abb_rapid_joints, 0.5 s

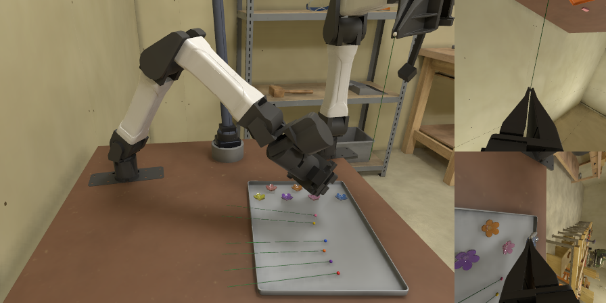R joints 51 33 94 14 54 54, 274 163 61, -13 76 -64, -9 63 77, 1. L joints 2 -2 82 18 32 -8, 460 148 402, 50 -86 -8, 87 50 2, 4. Camera 881 -198 449, -88 20 -43, 22 98 0
T_ROB_R: MoveAbsJ [50.5,32.9,94.2,14.5,54.2,54.5], vmax, fine, tool0;
T_ROB_R: g_MoveTo 1.0;
T_ROB_L: MoveAbsJ [1.6,-1.8,82.0,18.2,31.8,-8.5], vmax, fine, tool0;
T_ROB_L: g_MoveTo 4.1;

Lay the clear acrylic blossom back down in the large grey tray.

T_ROB_R: MoveAbsJ [38.3,29.4,89.7,21.6,50.7,54.1], vmax, fine, tool0;
T_ROB_R: g_MoveTo 0.0;
T_ROB_L: MoveAbsJ [7.3,-10.6,91.1,16.9,35.5,-7.4], vmax, fine, tool0;
T_ROB_L: g_MoveTo 0.0;
